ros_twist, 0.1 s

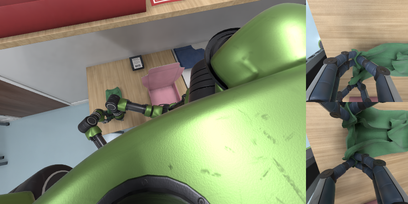R 353 87 862, 26 2 -97, 92 -32 24, 0, tips 0 -12 143, 12 1 146, -12 0 145. L 385 187 862, -4 -11 -99, 91 -41 1, 0, tips 0 7 145, 12 -9 146, -12 -7 148. Base. Camera 75 -28 1670, 26 -18 -95, -56 -83 0

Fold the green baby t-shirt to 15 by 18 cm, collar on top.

right_twist: {linear: {x: 0.044, y: -0.015, z: 0.072}, angular: {x: -0.07, y: -0.29, z: 0.00}}
right_gripper: {position: 0.001}
right_thumb: {thumb_x: 0.000, thumb_y: 0.000, thumb_z: 0.000}
right_index: {index_x: 0.000, index_y: 0.000, index_z: 0.000}
right_middle: {middle_x: 0.000, middle_y: 0.000, middle_z: 0.000}
left_twist: {linear: {x: 0.045, y: -0.017, z: 0.069}, angular: {x: 0.00, y: 0.00, z: 0.00}}
left_gripper: {position: 0.000}
left_thumb: {thumb_x: 0.000, thumb_y: 0.000, thumb_z: 0.000}
left_index: {index_x: 0.000, index_y: 0.000, index_z: 0.000}
left_middle: {middle_x: 0.000, middle_y: 0.000, middle_z: 0.000}
cmd_vel: {linear: {x: 0.000, y: 0.000}, angular: {z: 0.00}}
